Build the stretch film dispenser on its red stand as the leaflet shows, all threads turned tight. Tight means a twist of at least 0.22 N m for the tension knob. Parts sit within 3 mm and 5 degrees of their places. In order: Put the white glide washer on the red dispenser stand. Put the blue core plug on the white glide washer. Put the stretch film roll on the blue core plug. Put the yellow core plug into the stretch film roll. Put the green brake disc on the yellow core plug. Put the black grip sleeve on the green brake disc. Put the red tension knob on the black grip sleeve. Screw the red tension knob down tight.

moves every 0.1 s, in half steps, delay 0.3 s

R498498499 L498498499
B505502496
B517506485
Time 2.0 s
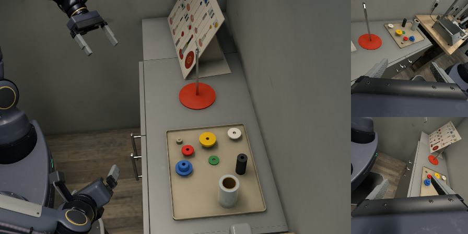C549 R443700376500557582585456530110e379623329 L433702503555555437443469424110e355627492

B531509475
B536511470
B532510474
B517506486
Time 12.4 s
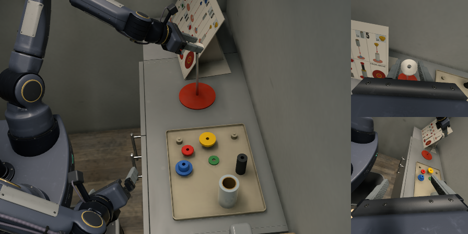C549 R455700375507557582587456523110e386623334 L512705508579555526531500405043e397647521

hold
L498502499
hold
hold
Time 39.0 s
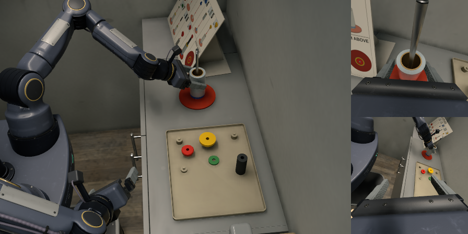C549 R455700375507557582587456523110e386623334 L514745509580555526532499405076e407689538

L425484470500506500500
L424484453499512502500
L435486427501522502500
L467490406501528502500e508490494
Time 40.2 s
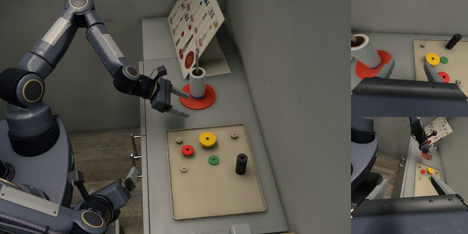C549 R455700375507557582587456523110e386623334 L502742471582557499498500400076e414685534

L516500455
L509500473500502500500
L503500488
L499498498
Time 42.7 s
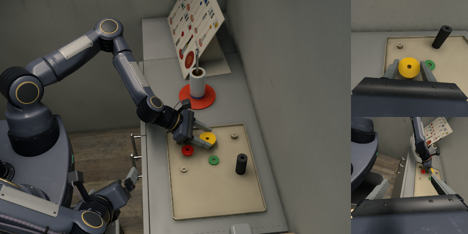C549 R455700375507557582587456523110e386623334 L519757449581558492491500400054e435699519

L498464501
L496444507500496500500
L498426516500492500500e488454505
L497414526500490500500
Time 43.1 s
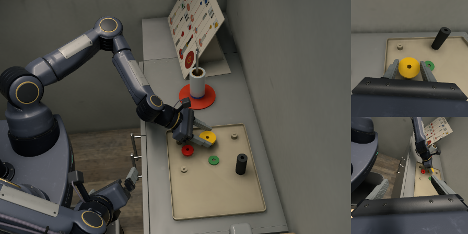C549 R455700375507557582587456523110e386623334 L519755449581558492491500400054e435698519

L497408536500488500500
L496404540500484500500
L497402543500480500500
L496404545500478500500
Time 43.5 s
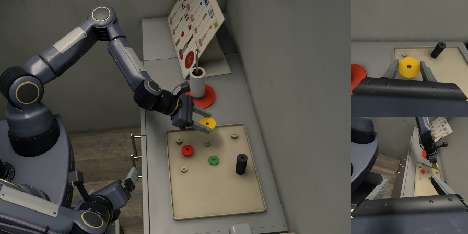C549 R455700375507557582587456523110e386623334 L519741452581558496495500400054e433688520

L495406550501476498500e474446497
L495406557501474498500e471452499
L496414563500476500500e469456500
L494426571500478500500e464460505
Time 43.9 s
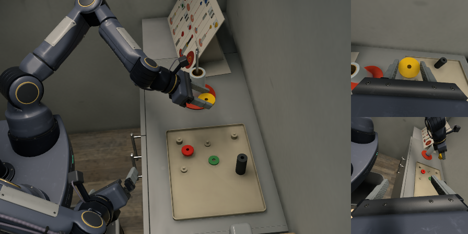C549 R455700375507557582587456523110e386623334 L518719463581558509511500401054e426673520

L493440573500484500500e462470511
L494462569500490500500
L495478557500494500500
L495490542501496498500
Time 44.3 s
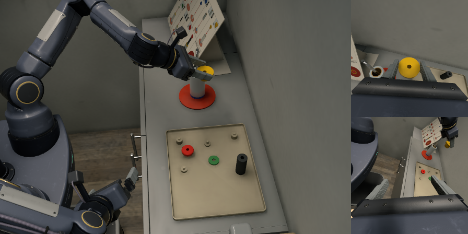C549 R455700375507557582587456523110e386623334 L517702476578558522527500404054e419663521

L496496524
hold
hold
hold
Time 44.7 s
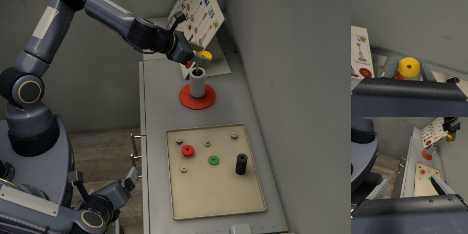C549 R455700375507557582587456523110e386623334 L516698487578558525531500405054e412660524

L495500517
L492500537
L488500555500500500500
L485502564e462508525
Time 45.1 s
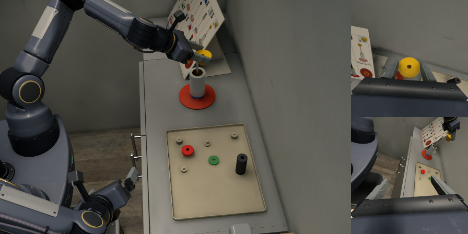C549 R455700375507557582587456523110e386623334 L516698488578558525531500405054e412660524

L485502562
L488502559
L491500543
L493500527
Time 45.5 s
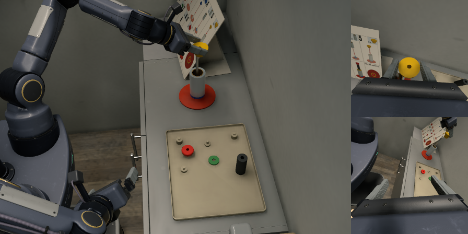C549 R455700375507557582587456523110e386623334 L514699500577558525531500405054e405661528

L494504513
L497506503
L498510499
L498510499
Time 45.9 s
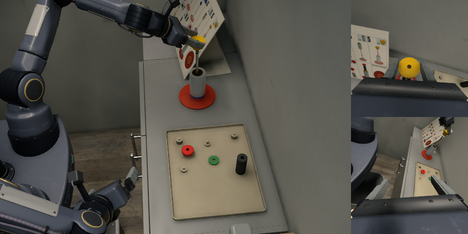C549 R455700375507557582587456523110e386623334 L512700508578558525531500405054e399661531

L498510499
L498510499
hold
hold
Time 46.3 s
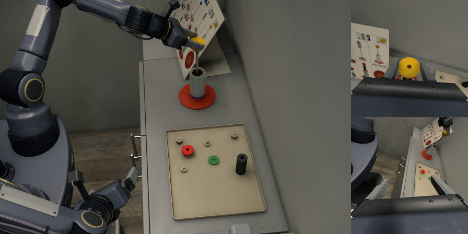C549 R455700375507557582587456523110e386623334 L512702508578558525531500405054e399662532

hold
L498516499
L498538499
L498558499e513534512
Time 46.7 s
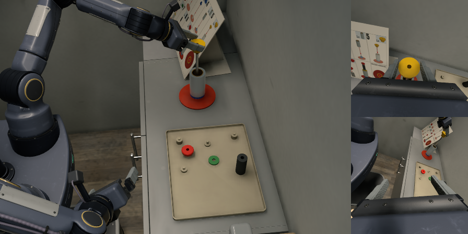C549 R455700375507557582587456523110e386623334 L512703508578558525531500405054e399663532

L498568499e517544515
L498578499e517548515
L497580497e517548513
L496570499e516546510
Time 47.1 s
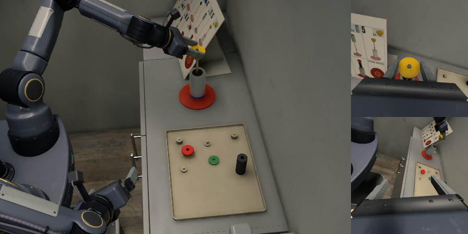C549 R455700375507557582587456523110e386623334 L512712508578558525531500405054e400666534

L498556499e512540509
L498538499
L498524499
L496510499
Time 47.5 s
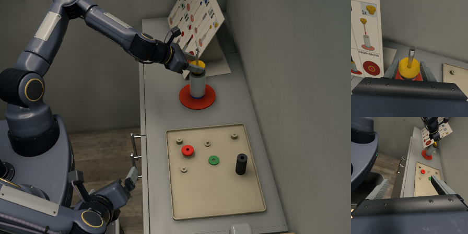C549 R455700375507557582587456523110e386623334 L512728508578558525531500405054e404677537

hold
L498500499
hold
L498500499500500500518
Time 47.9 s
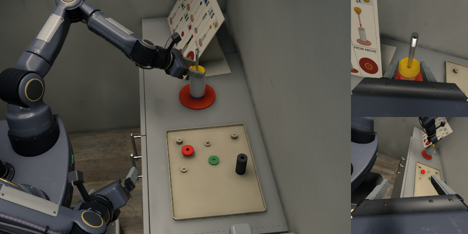C549 R455700375507557582587456523110e386623334 L512733508578558525531500405054e405681538

hold
hold
hold
hold
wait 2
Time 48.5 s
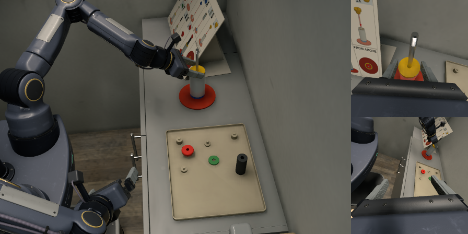C549 R455700375507557582587456523110e386623334 L512733508578558525531500405058e405681538

hold
L498496499
hold
L497494497
L480492490
L462488480499502502500
L449488458499506502500
